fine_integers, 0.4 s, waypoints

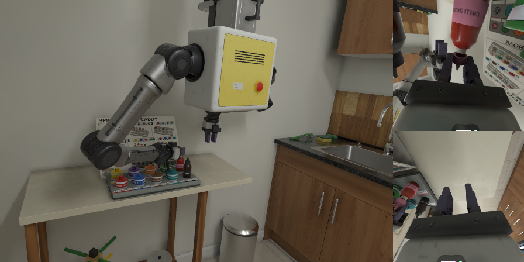R 292 -194 163, 0 0 -100, -17 -99 0, 28. L 286 8 131, 34 -92 -17, 94 35 0, 25. Base. Camera -695 699 537, 76 -61 -24, -61 -79 8
29159,-19433,16258,-31266,2689,-25,2843,28638,837,13098,10452,14986,-8786,2491,0,0,0

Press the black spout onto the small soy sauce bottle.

29147,-19431,16259,-31265,2687,-23,2843,28627,763,12130,10457,15003,-8778,1492,14,-3,-2
